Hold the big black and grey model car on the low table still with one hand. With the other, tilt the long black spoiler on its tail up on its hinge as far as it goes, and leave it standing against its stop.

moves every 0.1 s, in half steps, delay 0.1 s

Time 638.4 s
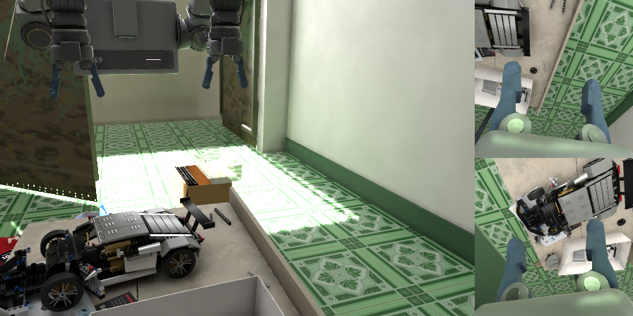C517 R421525436500600500595500532072e384438478 L495522457500600500595500532072e484436513

hold
B504502500
B514508500
B527516500
B539523500
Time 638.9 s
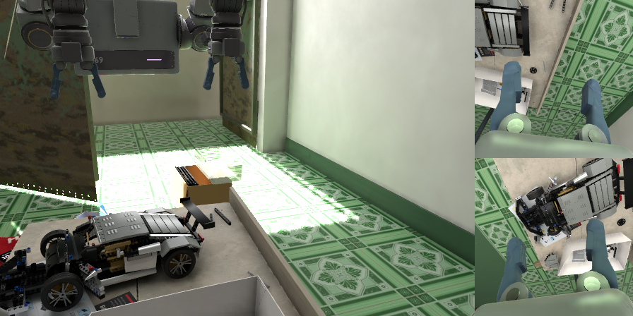C517 R423525435500600500595500532072e386438476 L497522456500600500595500532072e486436511

B548527500
B551529499
B549528499
B543524500
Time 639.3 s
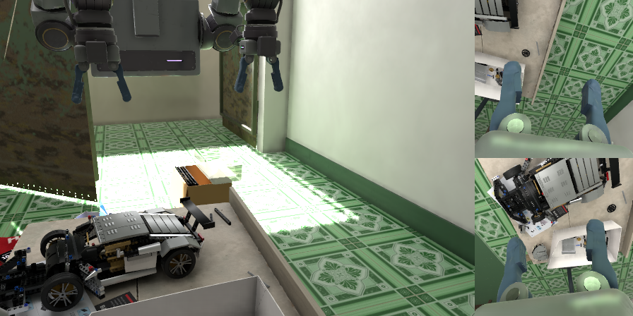C517 R439524420500600500595500532072e402437462 L514521441500600500595500532072e502436497

B533518500
B519511500
hold
hold
